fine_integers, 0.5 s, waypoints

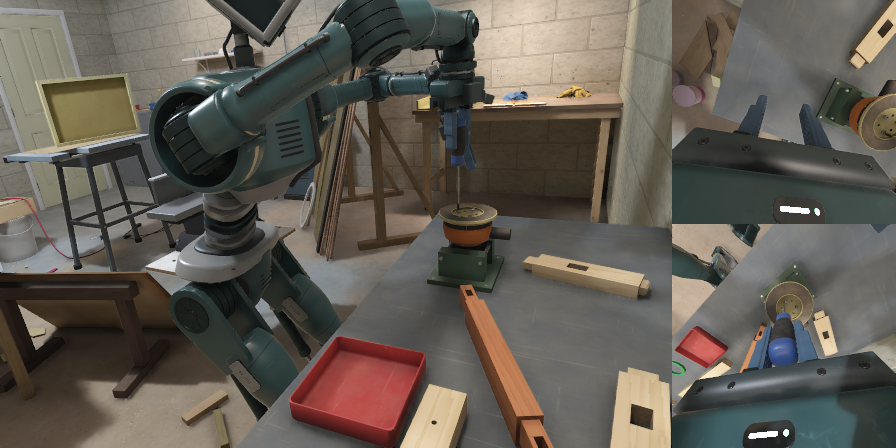R 432 85 1052, 0 1 -100, 60 80 1, 28. L 456 300 958, 31 0 -95, -3 -100 -1, 46. Base. Camera 464 -837 1227, -30 89 -34, 95 28 -10
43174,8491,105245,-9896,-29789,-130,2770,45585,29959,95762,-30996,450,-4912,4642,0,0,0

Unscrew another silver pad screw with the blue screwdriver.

43170,8513,104589,-7722,-30433,-49,22,45551,29964,95751,-30995,449,-4915,4642,12,29,5
